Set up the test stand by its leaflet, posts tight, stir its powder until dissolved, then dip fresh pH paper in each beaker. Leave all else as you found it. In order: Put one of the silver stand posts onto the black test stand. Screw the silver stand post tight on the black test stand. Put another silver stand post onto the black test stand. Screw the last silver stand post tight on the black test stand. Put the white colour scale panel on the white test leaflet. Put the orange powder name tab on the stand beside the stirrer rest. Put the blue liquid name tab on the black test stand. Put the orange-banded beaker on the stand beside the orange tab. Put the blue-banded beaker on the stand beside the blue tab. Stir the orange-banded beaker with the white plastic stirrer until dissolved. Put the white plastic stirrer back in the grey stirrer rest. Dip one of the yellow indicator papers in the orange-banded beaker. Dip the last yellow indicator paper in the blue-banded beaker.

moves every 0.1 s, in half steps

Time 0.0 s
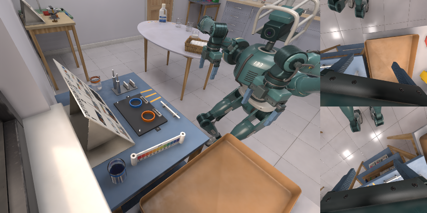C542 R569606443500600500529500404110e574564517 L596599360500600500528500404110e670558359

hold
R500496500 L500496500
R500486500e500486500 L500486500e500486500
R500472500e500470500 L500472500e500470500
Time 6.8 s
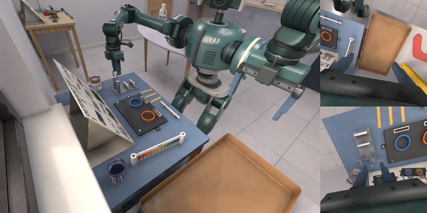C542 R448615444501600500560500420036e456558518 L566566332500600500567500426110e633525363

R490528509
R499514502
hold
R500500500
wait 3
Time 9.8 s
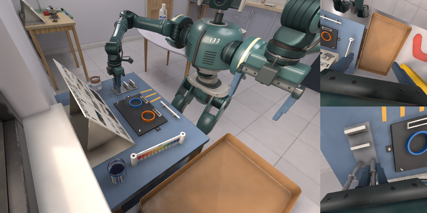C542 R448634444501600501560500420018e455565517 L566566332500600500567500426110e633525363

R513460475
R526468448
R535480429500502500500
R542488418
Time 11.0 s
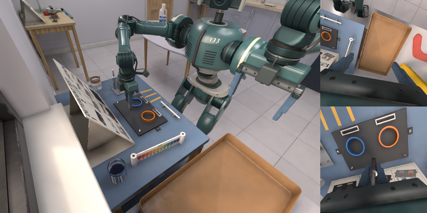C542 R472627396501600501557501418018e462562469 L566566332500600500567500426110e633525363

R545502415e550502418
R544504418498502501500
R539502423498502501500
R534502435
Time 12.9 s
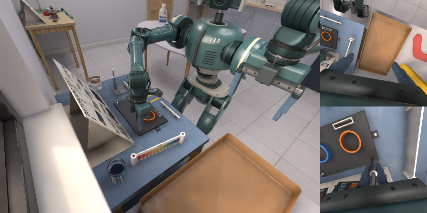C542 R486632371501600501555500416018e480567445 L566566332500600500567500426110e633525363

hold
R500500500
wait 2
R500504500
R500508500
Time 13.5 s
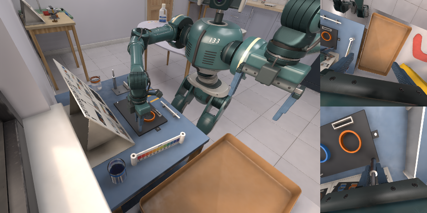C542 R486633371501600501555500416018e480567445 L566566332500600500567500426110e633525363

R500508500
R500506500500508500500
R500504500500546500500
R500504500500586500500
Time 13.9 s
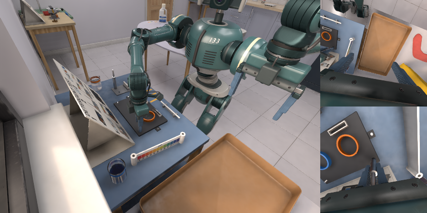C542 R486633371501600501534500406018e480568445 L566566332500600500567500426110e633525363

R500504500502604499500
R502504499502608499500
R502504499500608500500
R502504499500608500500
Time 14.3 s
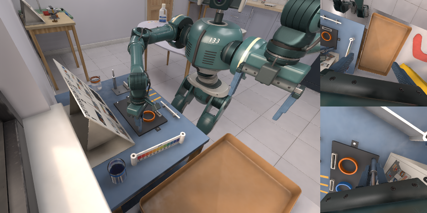C542 R486633371501600500455501410018e480567445 L566566332500600500567500426110e633525363

R501504498502610499500
R501504498502610499500e507490496
R501504498500608500500
R501504498500608500500
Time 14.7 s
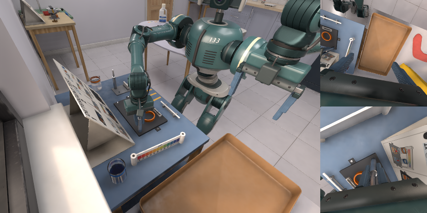C542 R486634371501600500404501471018e481565445 L566566332500600500567500426110e633525363

R499504498500610500500
R499502496502610499500
R499502496502608499500
R499502496500608500500
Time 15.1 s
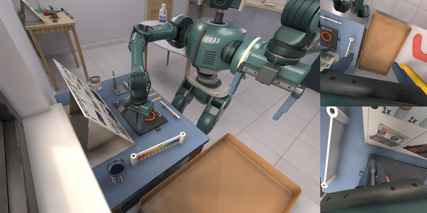C542 R486634371501600500414500550018e481564444 L566566332500600500567500426110e633525363

R499502496500610500500
R497502497500610500500
R497502497500608500500
R498502499500610500500e507486496
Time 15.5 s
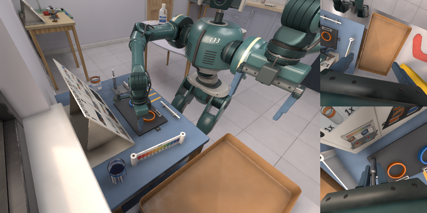C542 R486634371501600500478500597018e482562444 L566566332500600500567500426110e633525363

R498502499500610500500
R498502499502610499500
R496502499502610499500
R496502499500608500500
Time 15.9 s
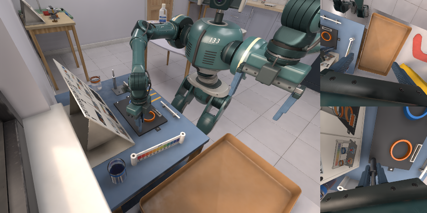C542 R486634371501600500556500583018e484559443 L566566332500600500567500426110e633525363

R496502501502608499500
R498504501502602499510
R498504501502566499507
R498504501502526499500
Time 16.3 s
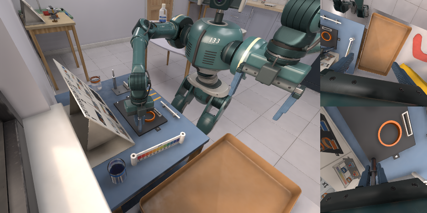C542 R486634371501600500593499537018e485558443 L566566332500600500567500426110e633525363

R499504502500508500500
hold
hold
R500498500
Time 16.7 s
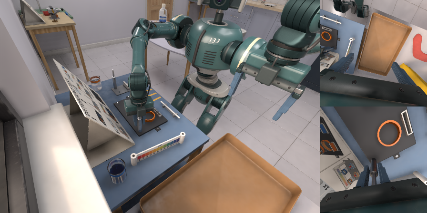C542 R486634371500600500594500535025e485558443 L566566332500600500567500426110e633525363

hold
hold
hold
R500500500500456500500
R500500500500412500500
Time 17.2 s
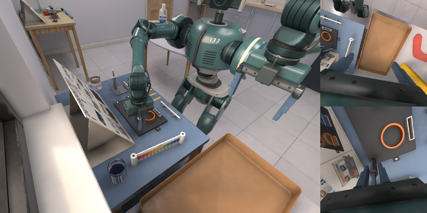C542 R486634371501600500583499556025e484558443 L566566332500600500567500426110e633525363

R500500500500398500500
R500500500500398500500
R500500500500396500500
R500500500500396500500
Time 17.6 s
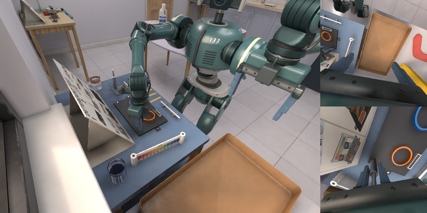C542 R486634371501600501519499598025e483561444 L566566332500600500567500426110e633525363

R500500500498396501500
R499500498498396501500
R500500500500398500500e500502500
R500500500500398500500
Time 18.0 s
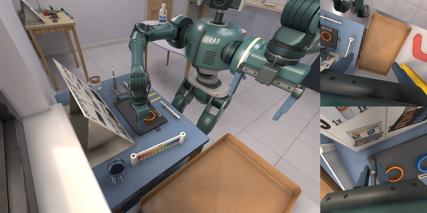C542 R486634371500600501445500583025e482562444 L566566332500600500567500426110e633525363

R500500500500396500500
R500500500500396500500
R500500500499396498500
R498500501499398498500
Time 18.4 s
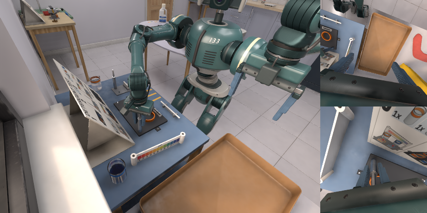C542 R486634371501600501402501519025e482564444 L566566332500600500567500426110e633525363

R500500500498398501500
R500500500498396501500
R502500499500396500500
R500500500500396500500
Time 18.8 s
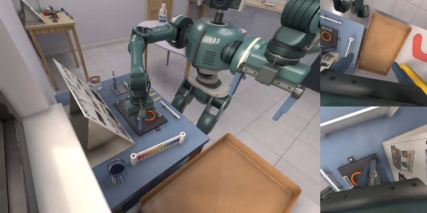C542 R486634371501600501417501444025e481566445 L566566332500600500567500426110e633525363

R500500500500396500500
R500500500500398500500
R500500500500398500500
R500500500500396500500
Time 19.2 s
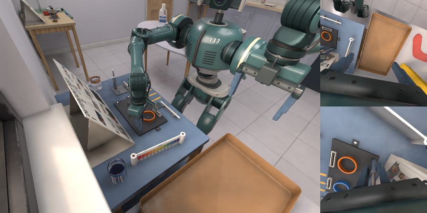C542 R486634371500600501480501402025e481567445 L566566332500600500567500426110e633525363

R500500500500396500500
R500500500499396498500
R500500500500396500500
R500500500500404500475e501498502
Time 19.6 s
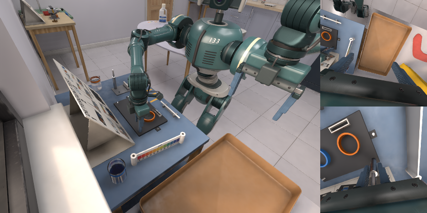C542 R486634371500600501555500417025e480569445 L566566332500600500567500426110e633525363

R500500500500442500500
R500500500500490500500
R500500500500544500500
R500500500500584500500
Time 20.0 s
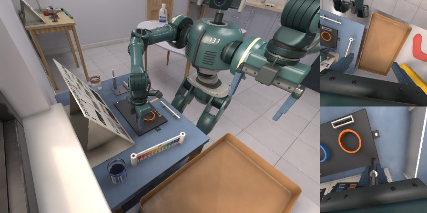C542 R486634371501600501549500413018e480568445 L566566332500600500567500426110e633525363

R500500500500600500500
R500500500500602500500
R500500500500604500500
R500500500502604499500
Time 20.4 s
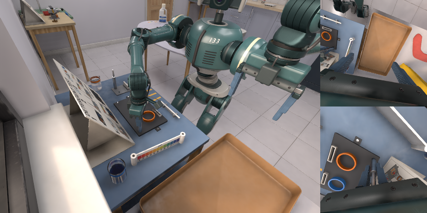C542 R486634371501600500474501403018e480567445 L566566332500600500567500426110e633525363

R500500500502602499500
R499500498500602500500
R499500498500604500500e505488494
R499500498502604499500
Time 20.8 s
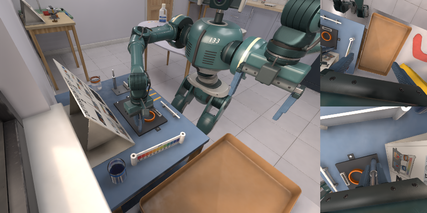C542 R486634371501600500414501450018e481566445 L566566332500600500567500426110e633525363

R499500498502602499500
R499500498502602499500
R499500498502604499500
R499500498500604500500
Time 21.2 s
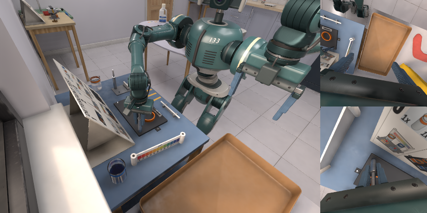C542 R486634371501600500403501525018e481564445 L566566332500600500567500426110e633525363

R499500498500604500500
R499500498500602500500
R498500499500602500500
R498500499502604499500
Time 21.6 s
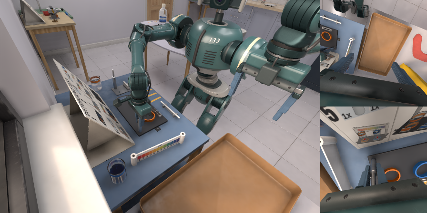C542 R486634371500600500449500586018e482563444 L566566332500600500567500426110e633525363

R498500499502604499500e510486497
R498500499500604500500
R498500499500602500500
R498500499500602500500
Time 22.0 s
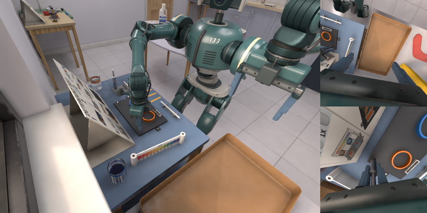C542 R486634371500600500524500597018e483560444 L566566332500600500567500426110e633525363

R498500499500604500500
R498500501502604499500
R498500501502602499500
R498500501502596499510
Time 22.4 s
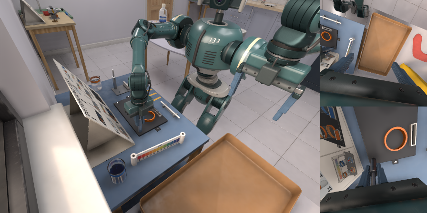C542 R486634371500600500585500552018e484558443 L566566332500600500567500426110e633525363

R498500501500562500507
R500500500500524500500
R500502500502506499500
hold
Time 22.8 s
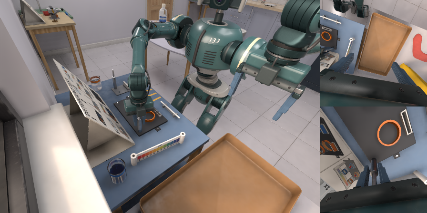C542 R486634371500600501594499534025e485558443 L566566332500600500567500426110e633525363

hold
hold
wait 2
R500500500500456500500
R500500500500412500500
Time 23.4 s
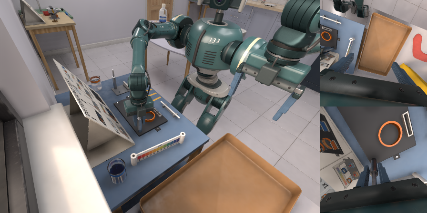C542 R486634371500600501588499547025e485558443 L566566332500600500567500426110e633525363

R500500500500398500500
R500500500500398500500
R500498500498396499500
R500500500498396499500
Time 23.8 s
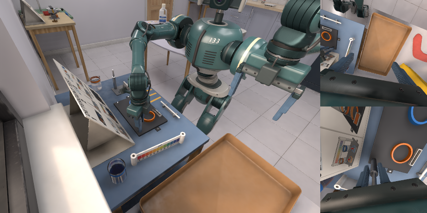C542 R486634371501600500530499595025e483560444 L566566332500600500567500426110e633525363

R500500500500396500500
R502500499500396500500
R500500500500396500500
R498500501500398500500
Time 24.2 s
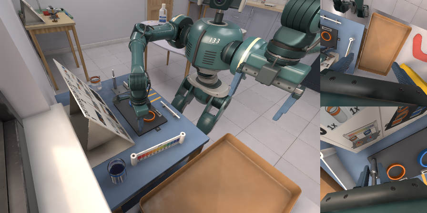C542 R486634371501600501453500588025e482563444 L566566332500600500567500426110e633525363

R500500500498398501500
R500500500498396501500
R500500500500396500500e500502500
R500500500500396500500
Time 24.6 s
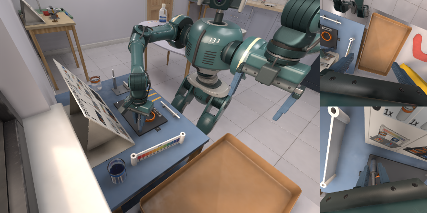C542 R486634371501600501405500530025e481564444 L566566332500600500567500426110e633525363

R500500500500396500500
R500502500500398500500
R500500500499398498500
R500500500499396498500
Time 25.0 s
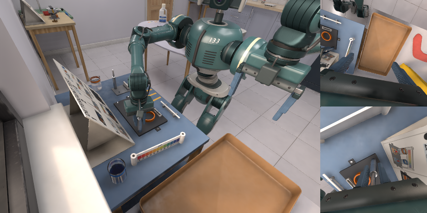C542 R486634371501600501411501454025e481566445 L566566332500600500567500426110e633525363

R500500500500396500500
R500500500500396500500
R500500500500396500500
R500500500498396501500
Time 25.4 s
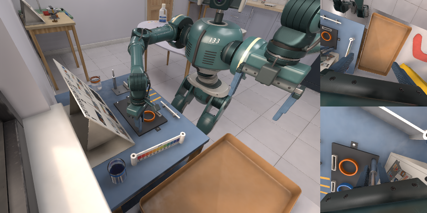C542 R486634371501600501471501404025e481568445 L566566332500600500567500426110e633525363

R500500500500398500500
R500500500500398500500
R500500500499396498500
R500500500499404498475
